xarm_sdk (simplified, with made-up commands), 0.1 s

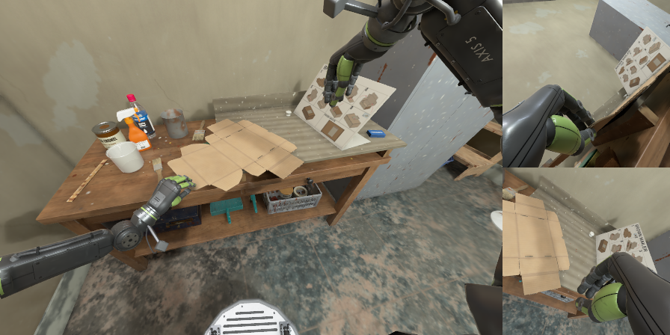R 502 -215 415, 0 0 -100, 100 0 0, 4, tips 15 37 124, 21 56 125, 4 57 125, -12 57 122, -27 59 109. L 493 196 116, 76 -42 -50, -34 40 -85, 0, tips 16 -40 123, 21 -53 125, 4 -52 124, -12 -49 121, -28 -51 110. Base. Head -2 44. Camera 104 -3 579, 72 -3 -70, -4 -100 0
right.set_servo_cartesian([502.4, -214.7, 414.9, -179.9, 0.0, 90.0])
right.set_gripper_position(37)
right.move_thumb(15.2, 37.2, 124.4)
right.move_index(20.8, 56.0, 125.2)
right.move_middle(3.8, 56.7, 125.0)
right.move_ring(-12.2, 57.0, 121.7)
right.move_little(-27.5, 59.0, 109.4)
left.set_servo_cartesian([492.8, 195.6, 116.0, -120.5, 9.0, -124.1])
left.set_gripper_position(0)
left.move_thumb(15.6, -39.6, 123.2)
left.move_index(20.7, -53.5, 125.2)
left.move_middle(3.9, -52.1, 123.9)
left.move_ring(-12.1, -48.6, 120.6)
left.move_little(-28.1, -51.2, 109.5)
base.move(0.0, 0.0, 0.0)
head.move(-2.3, 44.1)

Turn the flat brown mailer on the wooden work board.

right.set_servo_cartesian([502.6, -214.8, 414.8, -179.9, 0.0, 90.0])
right.set_gripper_position(38)
right.move_thumb(14.7, 37.8, 124.7)
right.move_index(20.8, 56.4, 125.8)
right.move_ring(-12.2, 57.4, 121.7)
right.move_little(-27.0, 59.2, 109.4)
left.set_servo_cartesian([496.3, 230.5, 115.4, -120.7, 8.5, -132.1])
left.move_thumb(19.6, -70.6, 107.5)
left.move_index(19.4, -35.1, 116.7)
left.move_middle(5.2, -43.2, 118.9)
left.move_ring(-11.5, -44.7, 119.1)
left.move_little(-28.0, -51.2, 109.5)
base.move(-0.1, 0.1, 0.0)
